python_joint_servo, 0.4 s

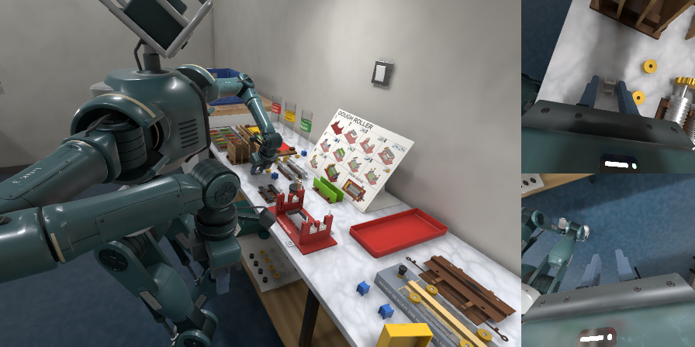R joints 90 96 -89 140 -89 90 13, 269 -346 174, 1 1 -100, 50 -86 -1, 27. L joints 83 69 -121 120 -110 90 6, 261 390 16, -31 39 -87, 78 63 1, 33. Torso joints 405. Base. Camera 363 -700 597, -7 88 -48, 99 10 4
right.servo_j([1.571, 1.683, -1.558, 2.436, -1.558, 1.567, 0.226])
right.gripper.move(0.027)
left.servo_j([1.456, 1.210, -2.118, 2.093, -1.924, 1.563, 0.101])
left.gripper.move(0.033)
torso.move(0.405)
base.move(0.000, 0.000, 0.000)

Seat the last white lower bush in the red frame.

left.servo_j([1.457, 1.221, -2.116, 2.096, -1.925, 1.556, 0.092])
left.gripper.move(0.000)
